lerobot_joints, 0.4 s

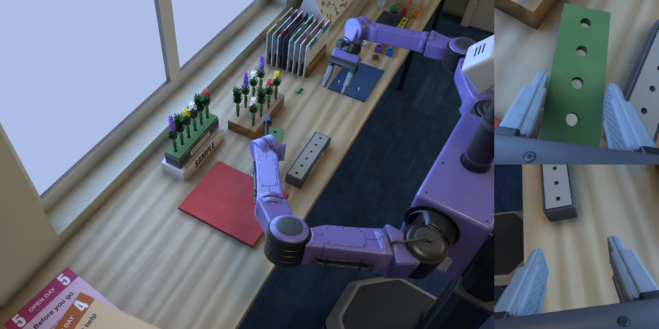R joints 95 63 82 73 107 101 -120, 550 -316 147, -5 71 -70, 100 7 0, 61. L joints 98 38 73 94 99 41 -30, 588 23 108, 29 -63 -72, -91 -41 0, 55. Torso joints 688. Base. Camera 75 909 1225, 37 -54 -76, -82 -57 1
{"right_j1.pos": 94.6, "right_j2.pos": 63.1, "right_j3.pos": 81.8, "right_j4.pos": 73.0, "right_j5.pos": 107.4, "right_j6.pos": 101.0, "right_j7.pos": -119.6, "right_grip.pos": 64, "left_j1.pos": 97.9, "left_j2.pos": 38.3, "left_j3.pos": 73.0, "left_j4.pos": 94.2, "left_j5.pos": 98.6, "left_j6.pos": 40.5, "left_j7.pos": -30.2, "left_grip.pos": 59, "t1.pos": 687.8, "forward.pos": 0.0, "left.pos": 0.0, "turn_left.pos": 0.0}

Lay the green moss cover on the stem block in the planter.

{"right_j1.pos": 94.6, "right_j2.pos": 63.1, "right_j3.pos": 81.9, "right_j4.pos": 73.1, "right_j5.pos": 107.5, "right_j6.pos": 101.0, "right_j7.pos": -119.6, "right_grip.pos": 64, "left_j1.pos": 90.4, "left_j2.pos": 20.8, "left_j3.pos": 80.8, "left_j4.pos": 74.5, "left_j5.pos": 108.3, "left_j6.pos": 52.7, "left_j7.pos": -58.4, "left_grip.pos": 53, "t1.pos": 687.9, "forward.pos": 0.0, "left.pos": 0.0, "turn_left.pos": 0.0}
